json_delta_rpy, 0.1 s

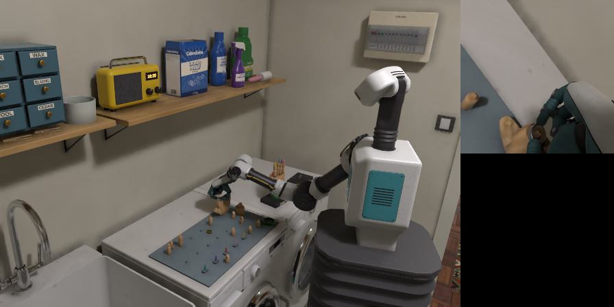R 595 -380 941, -1 -6 -100, 100 0 -1, 10, tips 18 29 107, 18 63 108, 6 45 65, -10 42 57, -22 41 52. Base. Camera 179 1122 1761, 22 -91 -35, -97 -25 3

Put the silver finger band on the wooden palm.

{"arm": {"position": {"x": 0.3, "y": -0.2, "z": -0.6}, "grip": 0.00}}
